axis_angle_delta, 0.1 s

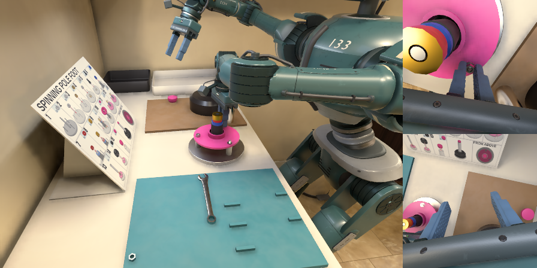R 474 -303 273, 46 21 -86, 43 -90 1, 66. L 326 -150 72, 1 0 -100, 20 -98 0, 13. Base. Camera 517 580 477, -14 -85 -52, -99 16 0

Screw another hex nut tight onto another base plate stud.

right position: 0.0 0.0 0.0
left position: 0.0 0.0 0.0; rotation: 0.01 0.00 -1.00 29.2; gripper: 0.0
